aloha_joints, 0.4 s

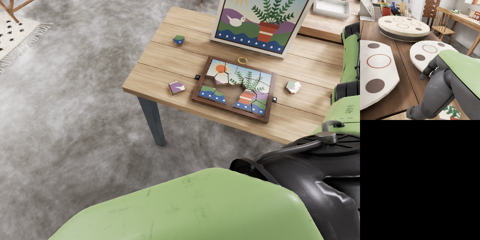R joints 31 58 40 -97 128, 291 -776 57, 1 -39 -92, -96 -25 10, 41, tips 15 8 124, 15 85 126, 6 43 74, -10 40 66. Torso joints 641. Base. Head -17 64. Camera 109 -19 575, 42 -13 -90, -30 -95 0
[0.535, 1.019, 0.694, -1.687, 2.241, 0.42, 0.015, 0.008, 0.124, 0.015, 0.085, 0.126, 0.006, 0.043, 0.074, -0.010, 0.040, 0.066, 0.641, 0.000, 0.000, 0.000, -0.302, 1.121]

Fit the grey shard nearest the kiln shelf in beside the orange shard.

[0.748, 1.021, 0.407, -1.801, 2.468, 0.43, 0.015, 0.008, 0.124, 0.015, 0.085, 0.126, 0.006, 0.043, 0.074, -0.010, 0.040, 0.066, 0.641, 0.000, 0.000, 0.000, -0.303, 1.121]
